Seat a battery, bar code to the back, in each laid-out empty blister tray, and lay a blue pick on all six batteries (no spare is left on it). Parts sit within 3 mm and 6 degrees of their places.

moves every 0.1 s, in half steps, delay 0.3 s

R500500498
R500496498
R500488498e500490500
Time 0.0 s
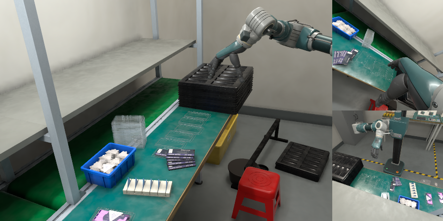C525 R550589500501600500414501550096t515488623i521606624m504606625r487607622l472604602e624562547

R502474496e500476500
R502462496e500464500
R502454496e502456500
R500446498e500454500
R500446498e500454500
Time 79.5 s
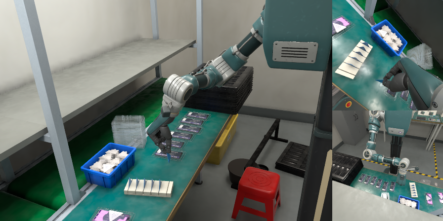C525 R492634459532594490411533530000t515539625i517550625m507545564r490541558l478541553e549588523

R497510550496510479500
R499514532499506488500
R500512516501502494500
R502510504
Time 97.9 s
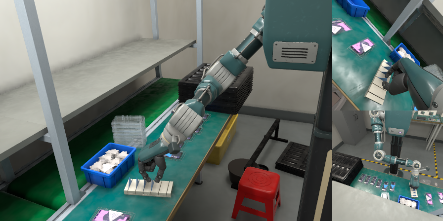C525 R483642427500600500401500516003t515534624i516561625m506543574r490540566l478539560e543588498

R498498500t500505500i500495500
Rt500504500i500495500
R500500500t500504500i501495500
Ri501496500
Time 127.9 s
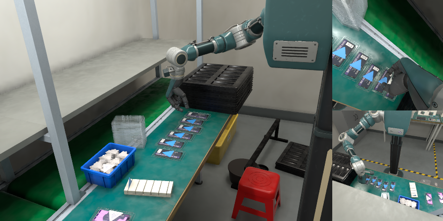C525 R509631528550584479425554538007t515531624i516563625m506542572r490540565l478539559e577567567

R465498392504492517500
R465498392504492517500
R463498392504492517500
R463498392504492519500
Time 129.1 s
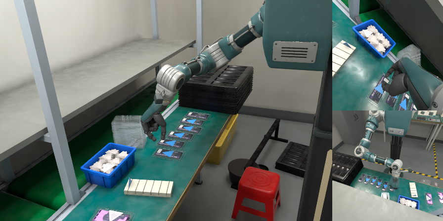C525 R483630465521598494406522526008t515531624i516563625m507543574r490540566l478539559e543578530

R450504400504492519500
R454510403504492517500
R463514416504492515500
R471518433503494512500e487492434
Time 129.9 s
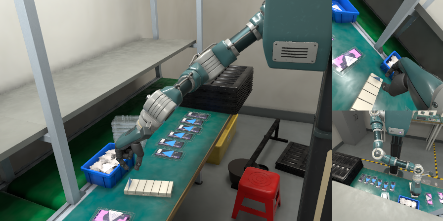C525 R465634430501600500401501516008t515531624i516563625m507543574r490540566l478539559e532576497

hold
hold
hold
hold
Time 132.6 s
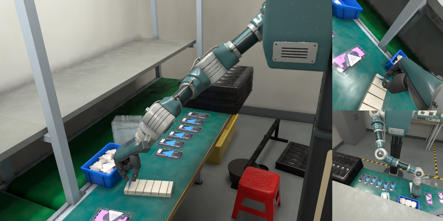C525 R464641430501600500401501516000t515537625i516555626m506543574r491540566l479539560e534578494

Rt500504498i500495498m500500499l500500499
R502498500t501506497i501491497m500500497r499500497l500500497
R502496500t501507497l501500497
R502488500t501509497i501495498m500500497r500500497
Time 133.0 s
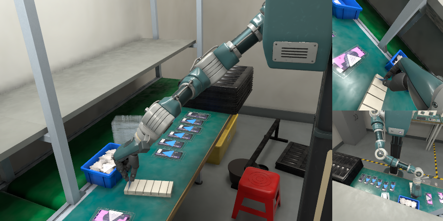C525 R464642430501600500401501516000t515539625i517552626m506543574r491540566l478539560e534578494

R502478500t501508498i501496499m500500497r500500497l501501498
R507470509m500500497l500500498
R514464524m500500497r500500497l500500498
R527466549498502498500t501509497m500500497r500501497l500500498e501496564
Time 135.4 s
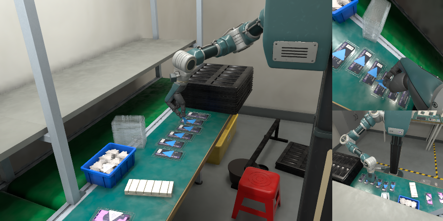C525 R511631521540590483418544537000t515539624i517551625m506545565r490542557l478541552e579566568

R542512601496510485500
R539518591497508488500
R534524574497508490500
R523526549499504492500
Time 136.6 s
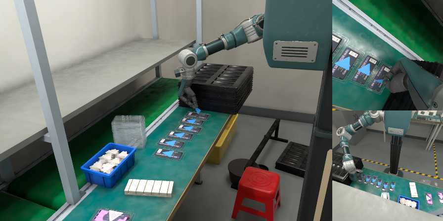C525 R525640554553581474431559543000t515539624i517551625m506545565r490542557l478541552e593560574

hold
hold
R500498496
hold
R500498496
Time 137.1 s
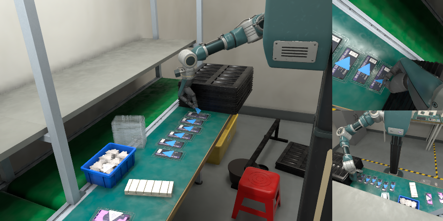C525 R525639554553581474431559543000t516539624i517551625m506545565r490542557l478541552e593560574

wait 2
R500512498504502500500
R500522498508504501500
R502522498e494504497
R502512498
R502506498
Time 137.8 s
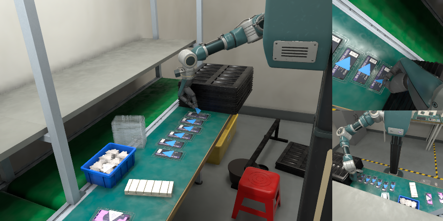C525 R525641554553581475432558544000t516539624i517551625m506545565r490542557l478541552e593561573

hold
hold
hold
R500500498
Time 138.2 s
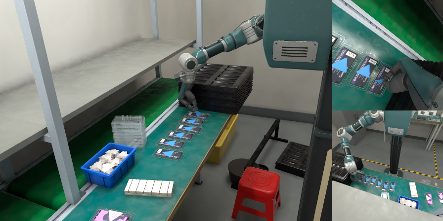C525 R525644554552582476432557546000t516539624i517551625m506545565r490542557l478541552e592561573

hold
R502500498
hold
hold
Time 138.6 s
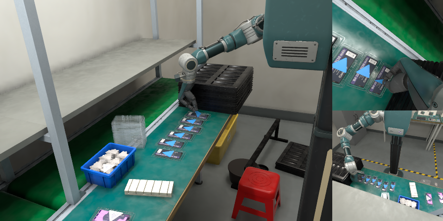C525 R525644554552582476432557546000t516539624i517551625m506545565r490542557l478541552e592561573

hold
R500500498t501504499i500497499
Rt500499500i500501500
hold
R500498498t500499500i500502501
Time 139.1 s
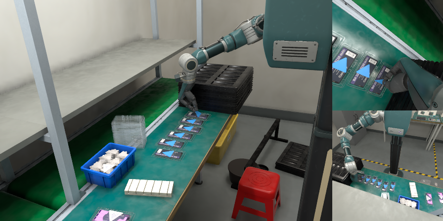C525 R525644554552582476432557546000t516539624i517551625m506545565r490542557l478541552e592561573

R500498498500498500500t501499500i500504501
Rt500498500i499505501
Rt500492500i498511500m500499503r500500502l500499502
R498498498t499487500i498515500m500499506r500500504l500499504
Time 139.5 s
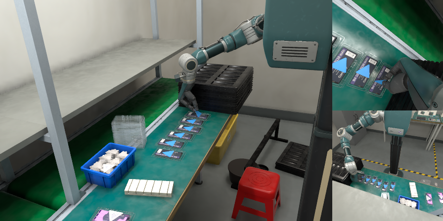C525 R525644554552582476432557546000t516536624i517551626m506545565r490542557l478541552e592561573

R490494501t500483500i499518499m500501504r500499503l500499503
R483484504t499482500i499518500m500501504
R485458506t500482500i500518500m500500502r500500502l500500502
R494430503502498502500t500489500i500512500m500499504r500500502
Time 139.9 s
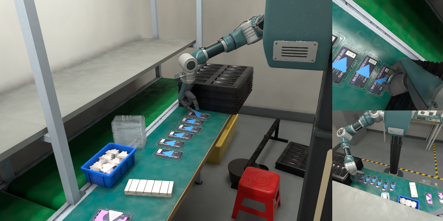C525 R525644554553582476432557545013t515526624i516564626m506544569r490542560l478540555e592561573

R506410497505496511500t500496500
R516404486506494521500r500500502l501500502
R531408475507492525500
R542414466507492525500r500500502
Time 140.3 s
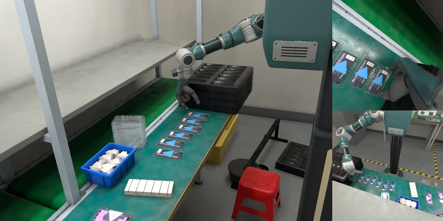C525 R522634556552582477430556545042t515508625i515584626m506544573r490541563l478540557e593557575

R553424455507492525500l500499501
R557434452505492525500r500499501
R553450457506494521500r500499501
R540462468504496515500
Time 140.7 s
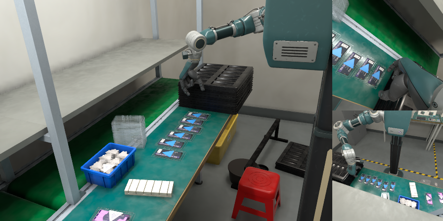C525 R528616551537591484420540544042t515508625i515585626m506544574r490541565l479540559e608547578

R524476478501496508500
R514486485499498506500
hold
hold
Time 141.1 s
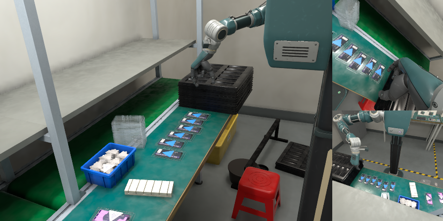C525 R537606544525596489413527542042t515508625i515585626m506544574r490540566l478539560e619540578

hold
hold
hold
hold
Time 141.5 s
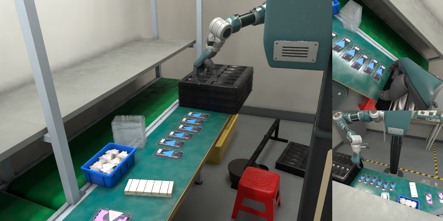C525 R538605543523597489412526541042t515508625i515585626m506544574r490540566l478539560e620539578

hold
hold
hold
hold
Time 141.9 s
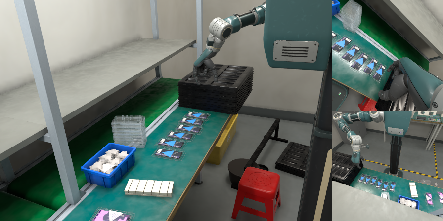C525 R538606543523597489413526541042t515508625i515585626m506544574r490540566l478539560e620539578

hold
hold
hold
hold
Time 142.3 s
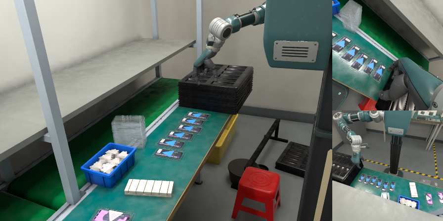C525 R538606543523597489413526541042t515508625i515585626m506544574r490540566l478539560e620540578

done
